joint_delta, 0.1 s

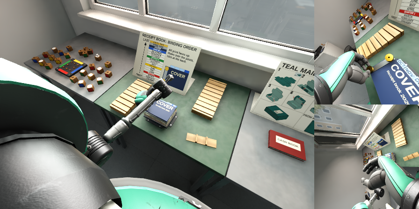R joints 59 74 -51 111 -27 49 -117, 421 -126 1338, -29 92 26, 71 39 -59, 19, tips 15 30 124, 24 64 125, 6 64 125, -10 40 66, -22 39 59. L joints 12 13 -10 86 -21 -100 94, 437 342 848, 0 -1 -100, 1 -100 1, 8, tips 15 -41 121, 24 -67 125, 5 -61 123, -10 -40 60, -21 -39 54. Torso joints 389. Base. Head 32 50. Camera 69 37 1443, 53 34 -77, 53 -85 -1

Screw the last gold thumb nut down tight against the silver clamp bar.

R505492497494493501506499t500500500i500500500m500500500l500500500 L421596474589592654325492t503484493i498515496m501506497r500499497l500499498 B500500500
